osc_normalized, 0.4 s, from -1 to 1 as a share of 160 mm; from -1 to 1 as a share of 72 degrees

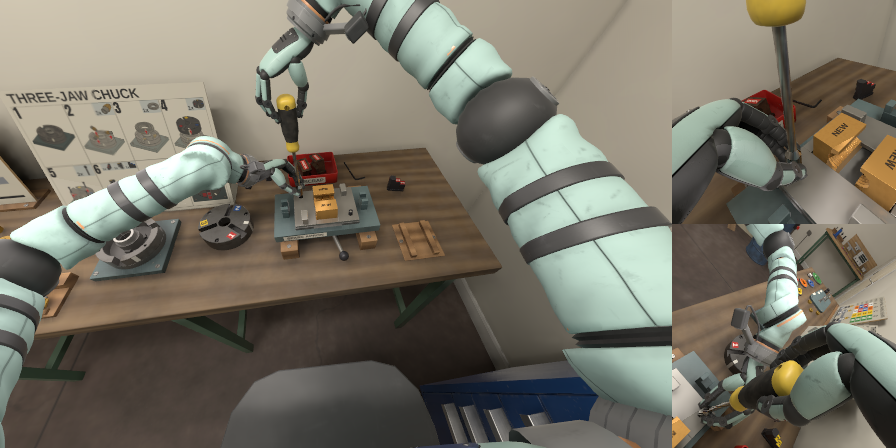R 553 39 290, 0 -1 -100, -21 98 -1, 25, tips 13 19 104, 20 57 105, 5 57 105. L 554 42 104, -18 -59 -79, -96 29 0, 9, tips 13 -28 105, 20 -49 105, 5 -50 105. Base. Camera 156 -7 492, 59 -7 -80, -9 -100 2

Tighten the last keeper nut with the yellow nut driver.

[-0.005, -0.003, -0.007, 0.000, 0.000, 0.000, 0.74, 0.000, 0.000, 0.000, 0.000, 0.000, 0.000, 0.000, 0.000, 0.000, 0.010, -0.013, -0.010, 0.000, 0.000, 0.000, 1.00, 0.000, 0.000, 0.000, 0.000, 0.000, 0.000, 0.000, 0.000, 0.000, 0.000, 0.000, 0.000]
